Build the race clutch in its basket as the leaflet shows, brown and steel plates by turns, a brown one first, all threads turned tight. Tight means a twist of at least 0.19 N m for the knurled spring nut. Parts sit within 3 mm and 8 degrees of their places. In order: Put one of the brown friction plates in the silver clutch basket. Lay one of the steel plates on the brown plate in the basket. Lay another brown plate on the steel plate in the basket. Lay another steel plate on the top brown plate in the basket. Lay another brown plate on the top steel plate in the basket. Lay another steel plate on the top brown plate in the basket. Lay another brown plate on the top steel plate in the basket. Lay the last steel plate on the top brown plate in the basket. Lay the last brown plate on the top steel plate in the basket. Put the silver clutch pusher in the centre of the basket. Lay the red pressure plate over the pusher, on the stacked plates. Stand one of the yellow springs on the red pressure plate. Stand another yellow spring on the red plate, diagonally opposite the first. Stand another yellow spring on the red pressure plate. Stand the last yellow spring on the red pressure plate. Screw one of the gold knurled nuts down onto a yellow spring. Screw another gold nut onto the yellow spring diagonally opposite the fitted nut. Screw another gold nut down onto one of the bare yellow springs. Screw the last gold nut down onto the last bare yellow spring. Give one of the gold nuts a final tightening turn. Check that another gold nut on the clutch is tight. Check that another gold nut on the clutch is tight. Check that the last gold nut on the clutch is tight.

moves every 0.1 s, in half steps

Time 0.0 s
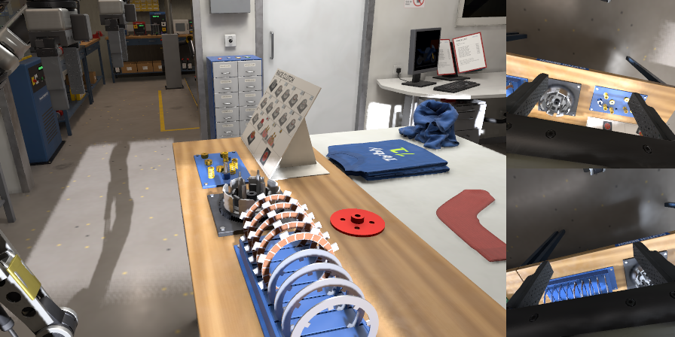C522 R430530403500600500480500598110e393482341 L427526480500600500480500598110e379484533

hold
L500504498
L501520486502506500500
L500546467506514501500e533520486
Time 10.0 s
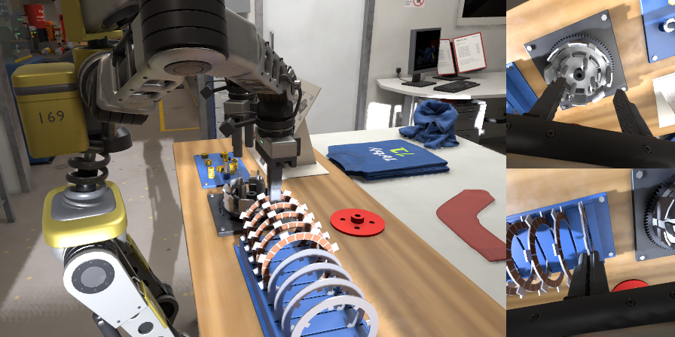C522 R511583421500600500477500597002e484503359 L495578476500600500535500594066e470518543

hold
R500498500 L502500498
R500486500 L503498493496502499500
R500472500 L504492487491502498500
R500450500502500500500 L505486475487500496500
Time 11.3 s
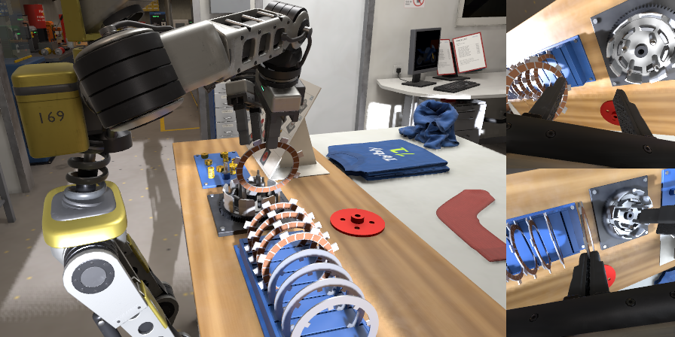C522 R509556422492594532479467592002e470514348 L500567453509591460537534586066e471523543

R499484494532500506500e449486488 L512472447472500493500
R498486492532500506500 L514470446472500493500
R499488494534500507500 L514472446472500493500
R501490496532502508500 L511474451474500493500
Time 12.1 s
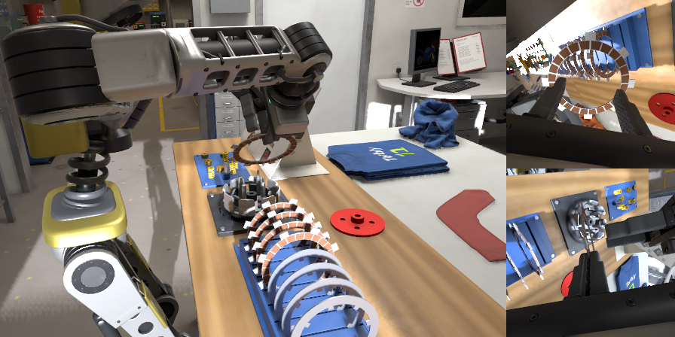C522 R508551420484571569484430569002e456512345 L505556435516571431541559570066e472531539

R498500500502500502500
L500500498500500498500
R500500500 L500500500
hold
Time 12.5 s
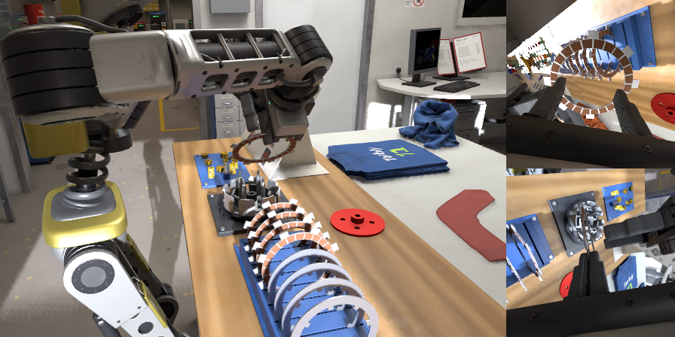C522 R508551420484570569484429568002e456512345 L505556434516570431541559569066e473531539

hold
L501504496
L502510491
L505518485502500502500
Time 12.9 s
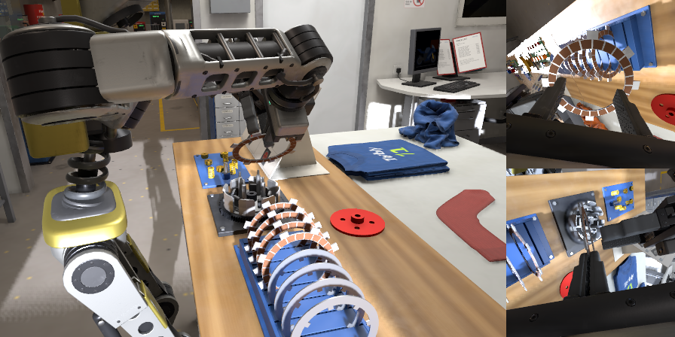C522 R508551420484570569484429569002e456512345 L505558433516571431541559570066e473532538

L506522480
L506520480
L503516485
L502510491
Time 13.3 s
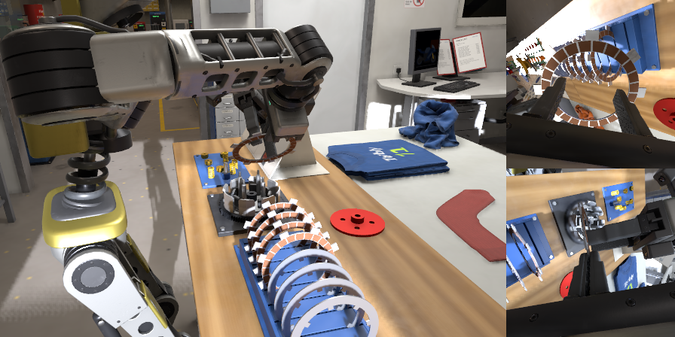C522 R508551420484570569484429569002e456512345 L506562429516571432541558570066e474533534

L502504498500500500517
L500500500
hold
hold
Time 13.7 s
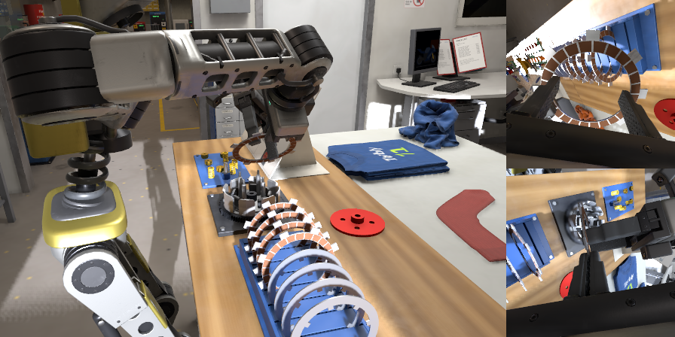C522 R508551420484570569484429569002e456512345 L506562429516571431541559570081e474533534

R500498498500500500520
hold
R500500500
hold
R500500500
R501494494 L499502506502498502500
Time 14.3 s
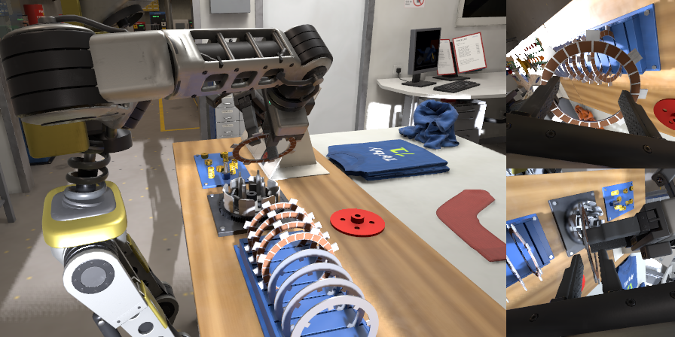C522 R508551420484570569484429569022e456512345 L506562429516571432541558570081e474533534

R505488483498500498500 L497508515507494505500
R510490467491500498500 L496520529516492507500
R513498453483500497500 L492528542522490510500
R515512444476500495500 L490534553527486511500
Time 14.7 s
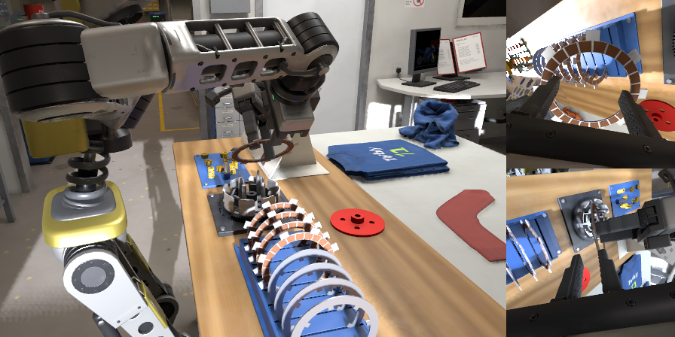C522 R510550414485575565484434573022e454511345 L505566435515579441534552578081e473530535

R517526442470498492500 L491538557529484513500
R518534439466498493500 L491538557529484514500e497470505
R518538439466500493500 L489538557529484514500e497474505
R518538439465500491500 L489538557529486513500
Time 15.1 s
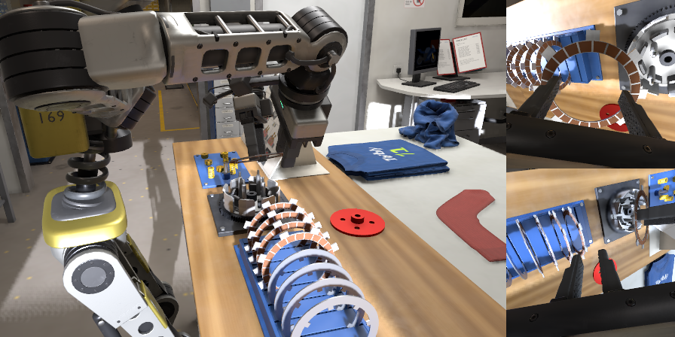C522 R514556400489589545480454586022e454509346 L503574447513591461519536591081e473525537

R518536439465500491500 L489538557529486513500
R518536439466500493500 L489536559529484514500
R518538439466500493500 L489536557529484514500
R517538442465500491500 L491536555529486513500
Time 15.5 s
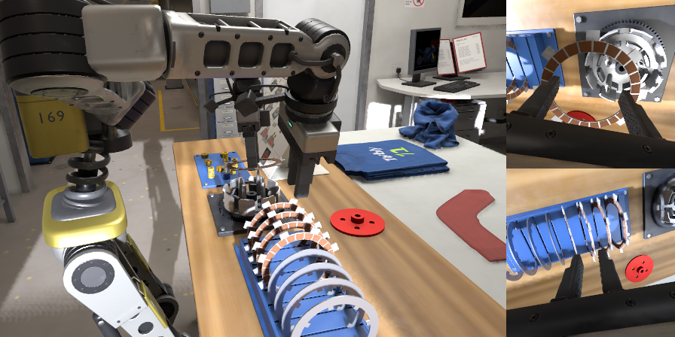C522 R518564387495598521477479595022e455506347 L501582460506598483505517598081e473523537

R515540444468500492500 L492534551527486511500
R514544456474500493500 L493524538520490508500
R510550469483500495500 L495516525514494507500
R505544483491500498500 L496508513
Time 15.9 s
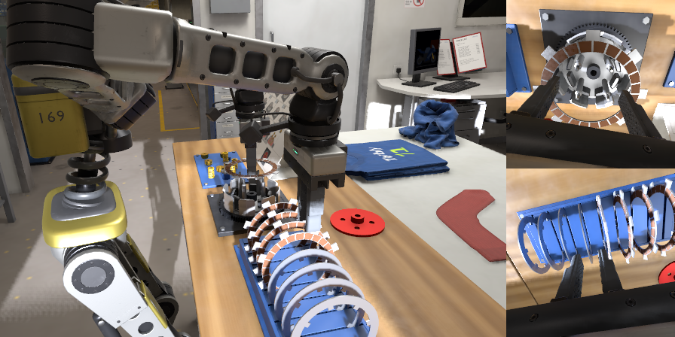C522 R521574377500600501477499597022e457504347 L499588469500600499497501600081e473523536

R501532494496500499500 L499504504502498502500
R500516500
R500506502
hold
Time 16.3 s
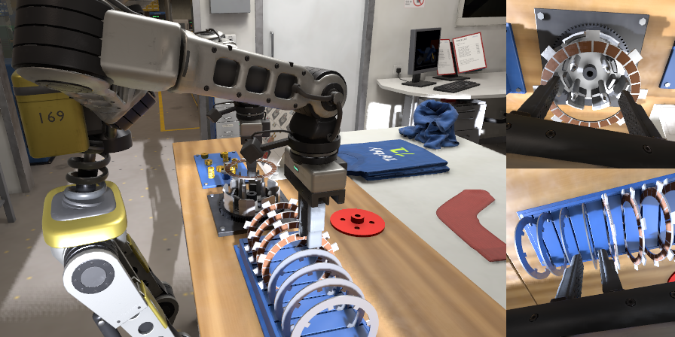C522 R521579376500600499477501597022e458505347 L499589470500600500496500600081e473523536

hold
R498506500 L500508498
R498512500 L500520498500502500500
R498520498 L500536500
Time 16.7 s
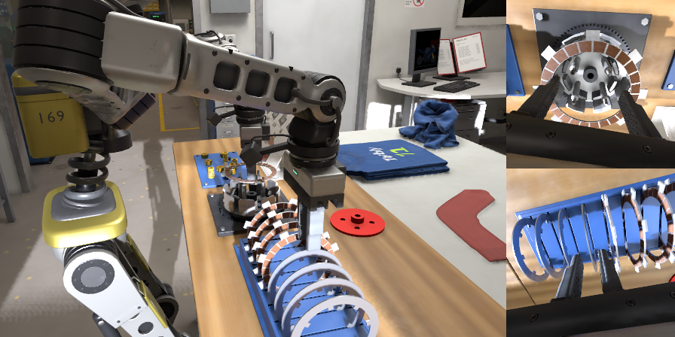C522 R521581376500600499477501597022e458505347 L499591469499600500496500600081e473524535

R498526498502502500500 L502546500500502498500
R498522500 L500546498
R498514500 L500538500
R498508500 L500526500
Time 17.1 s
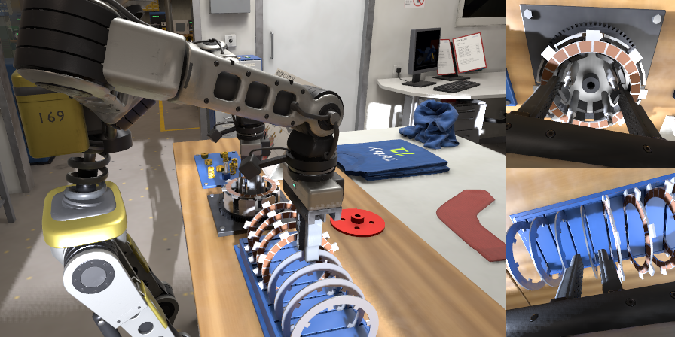C522 R520585376500600500478500598022e459506347 L499601469500600500497500600081e474529535

L500514500
hold
hold
R500500500500500500478 L500500500500500500492
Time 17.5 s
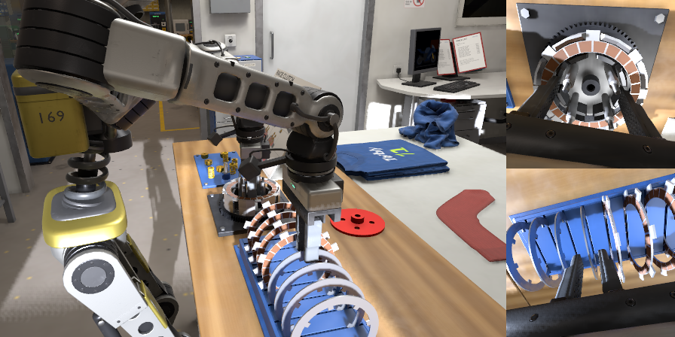C522 R520585376500600500478500597022e459506347 L499602469500600500497500600081e474530535

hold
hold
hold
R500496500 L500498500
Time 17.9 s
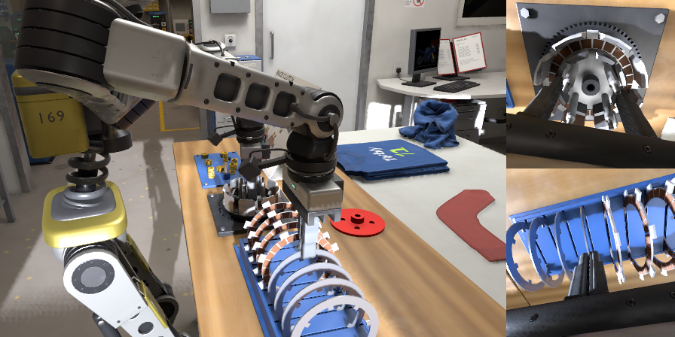C522 R520585376500600500478500598001e459506347 L499602469500600500497500600073e474530535

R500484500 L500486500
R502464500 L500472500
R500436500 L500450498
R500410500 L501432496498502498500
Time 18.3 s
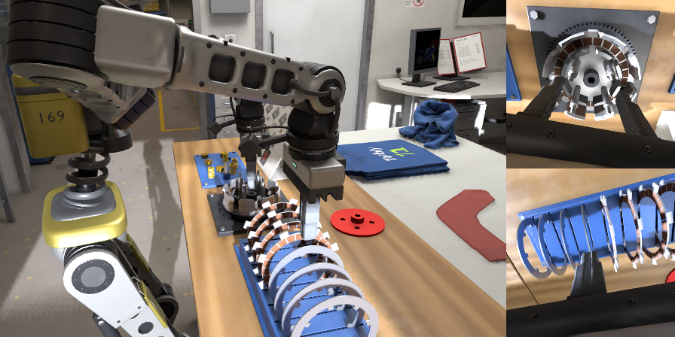C522 R520574376500600500478500598000e457504347 L499594469500600500497500600073e473527535

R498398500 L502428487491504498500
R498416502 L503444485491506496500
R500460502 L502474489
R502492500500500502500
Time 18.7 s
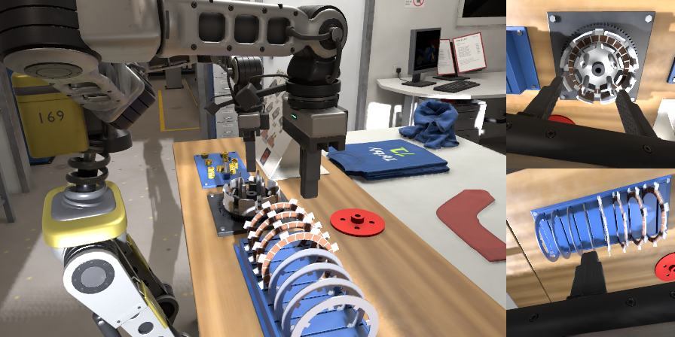C522 R520560377500600500478500598000e454502348 L499584467503600495501505600073e473522536

hold
hold
R500510500500500500522 L500500500
R500524500
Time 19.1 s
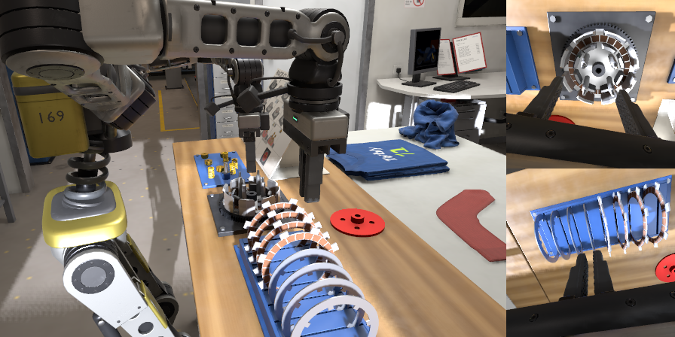C522 R520562377500600500478500597022e454502348 L500584466503600495500505600073e473522536

R500542500
R500556498
R502560498
R500556500498498500500
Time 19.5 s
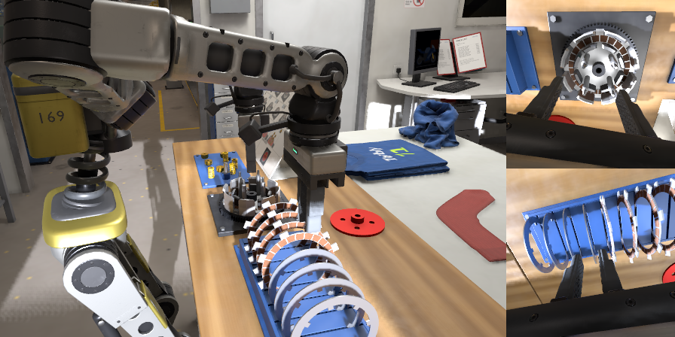C522 R521574376500600500478500597022e456504348 L500584466503600495500505600073e473522536

R500542500
R500526500
R500512500
hold
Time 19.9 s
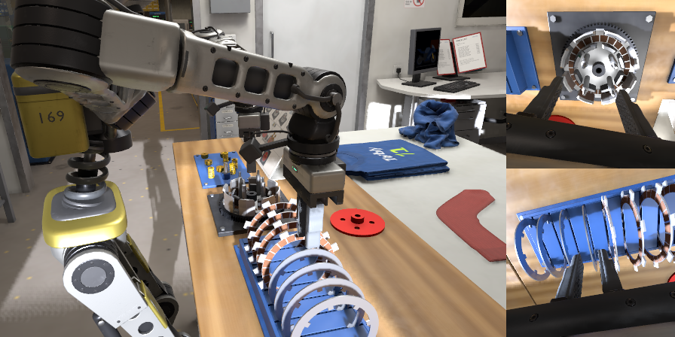C522 R521579376500600500477500597022e458505347 L500584466503600495500505600073e473522536

hold
hold
R500504500 L500500500500500500493
R500512500
R500522500502502498500
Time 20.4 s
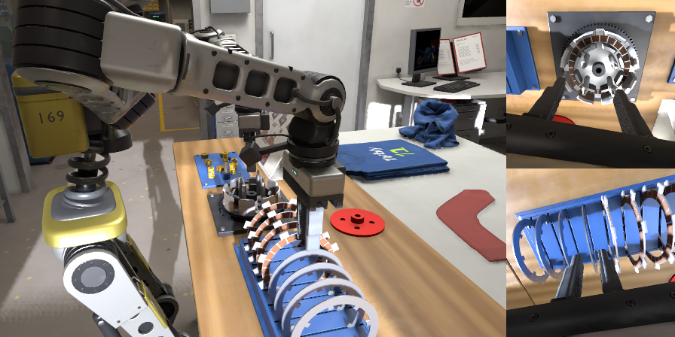C522 R521581376500600500477500597022e458505347 L500584466503600495500505600066e473522536

R500526500
R500522500
R500516500
hold
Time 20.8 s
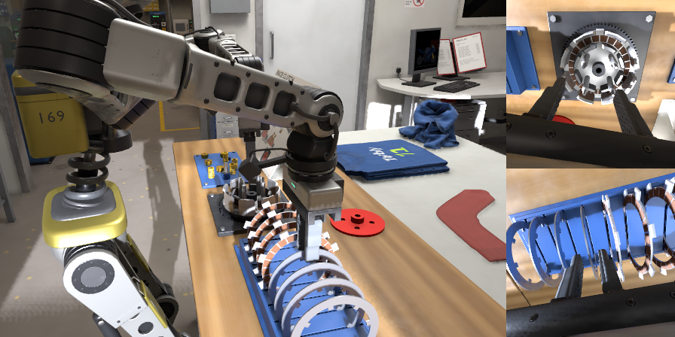C522 R520585376501600500478500597022e459506347 L500584466503600495500505600066e473522536

hold
R500500500500500500478
hold
hold
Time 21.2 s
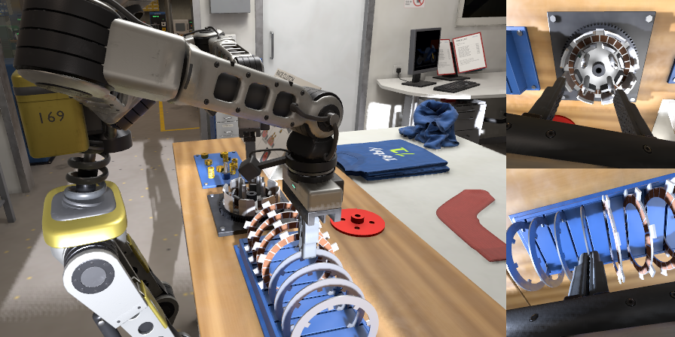C522 R520585376501600500478500597001e459506347 L500584466503600495500505600066e473522536

hold
R500496500
R500484500 L499496496498502498500
R500464500 L500492492495502497500
R500436500 L503486483491504496500
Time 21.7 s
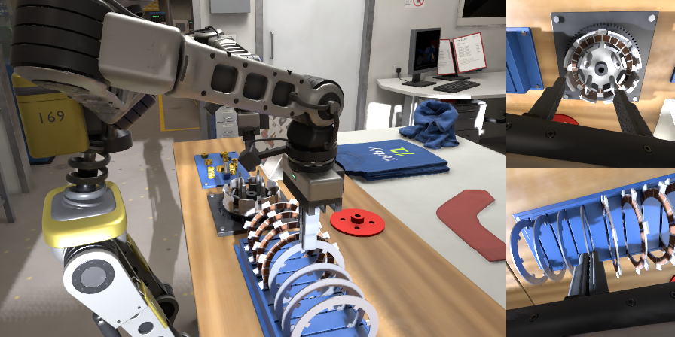C522 R520580376500600500478500597001e458505347 L500583465504600493502507600066e472522536

R500410500 L505480476485508495500
R498396502 L506474470480510492500
R497394507502500500500 L505470466480510490500
R492404520507500503500 L505468462478510490500
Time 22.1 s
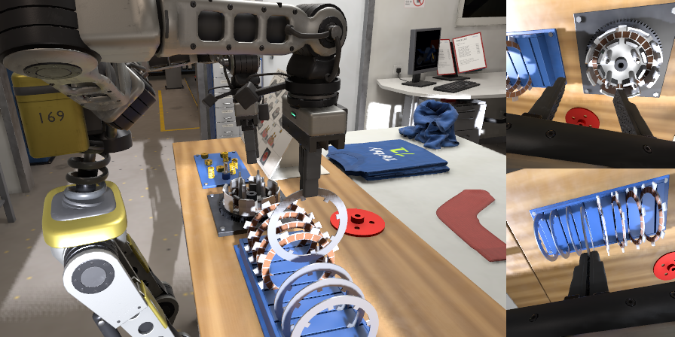C522 R520557378501600502478499597001e453502348 L501577458509597478510521597066e472522538

R487416535513500504500 L505468462478512490500
R484436552519500504500 L507468464478512490500
R480458563526500507500 L507466462478512490500
R478482566532500508500 L507468462478510490500
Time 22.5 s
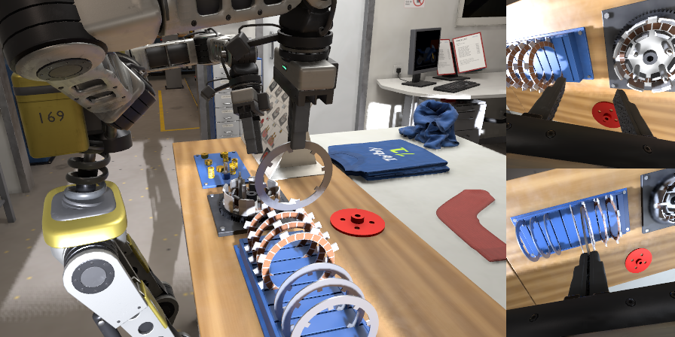C522 R516545390496598518478482596001e454502348 L502570450513591461520536591066e472524540

R480498565536500507500 L507468462478510490500
R483508567536500509500 L505468462478512490500
R485514566536500509500 L505468462478512490500
R483516567538500509500 L507470464478512490500
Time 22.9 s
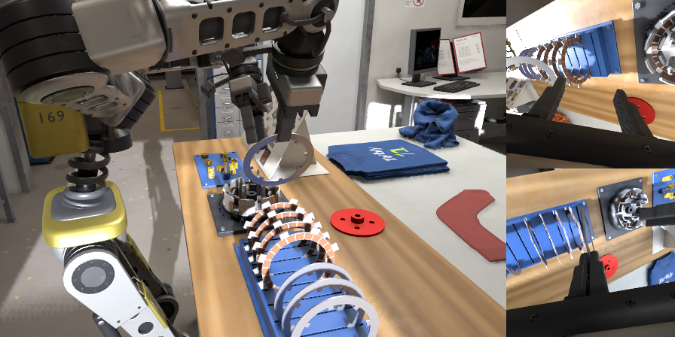C522 R512547404491589544480455587001e454507346 L503563442516582445531549582066e472526540

R483516567538500509500 L507468464478510490500
R482516565536500509500 L505472466480508492500
R483514558532500508500 L505478473482508493500
R489510545524500505500 L502484481487506495500
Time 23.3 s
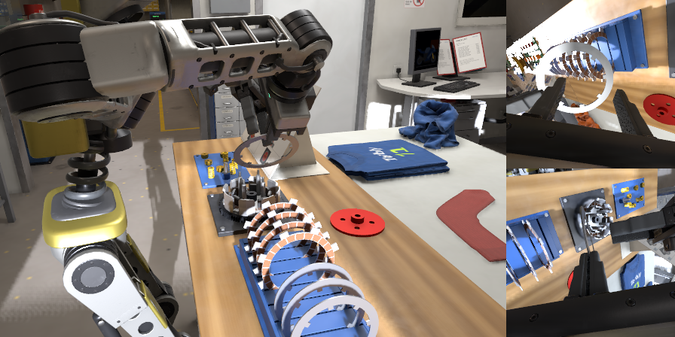C522 R508550417485574565484433573001e454512345 L505557435516572433539558572066e472530539

R494506530517500503500 L500490490493504497500
R496504513 L501496494498502498500
hold
L500500500
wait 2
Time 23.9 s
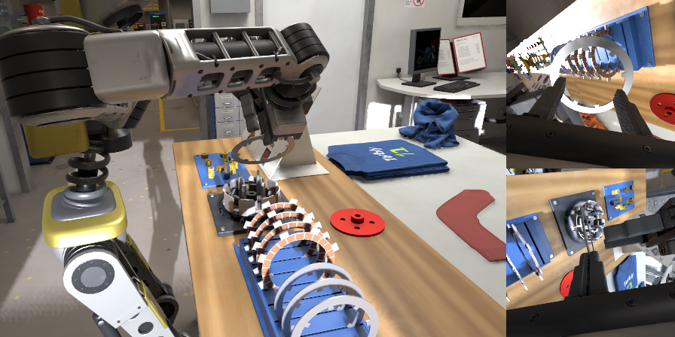C522 R508551420485571569484429569001e455513344 L505556434516571431541559570066e473531539

L501506496
L502512489
L503520483498498502500
L502524481
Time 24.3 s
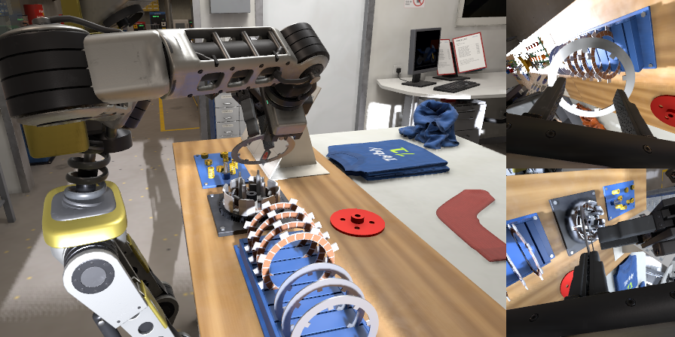C522 R508551420485571569484429569001e455513344 L505559432516571431540559570066e473532537

L503520483498498500500
L502514487
L501508494
L500502498500500500515
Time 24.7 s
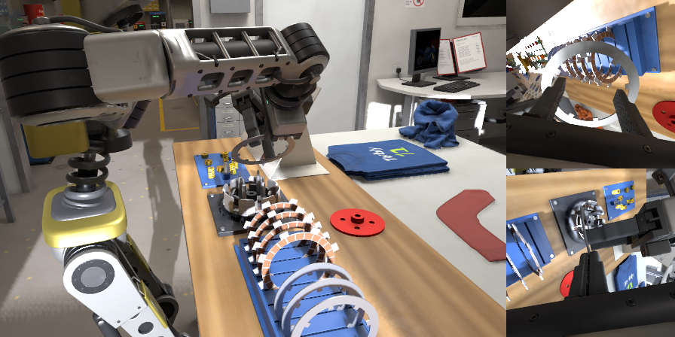C522 R508551420485571569484430569001e455513344 L505562429516570431539560570066e474534535

L500500500
hold
hold
R498500500500500502521
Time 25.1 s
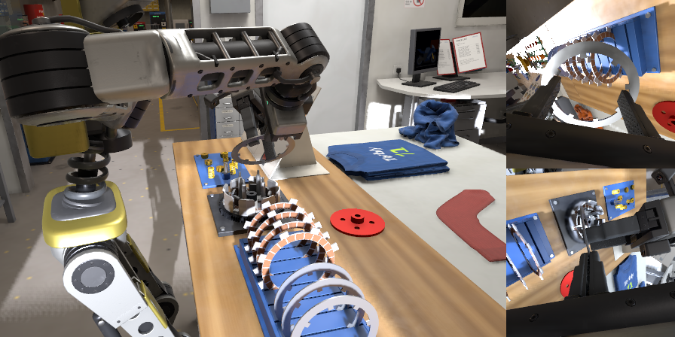C522 R508551420485571569484429569001e455513344 L505562429516570431539560570079e474534535

hold
hold
hold
R502498500 L500500502
R503492493 L500504508502500502500
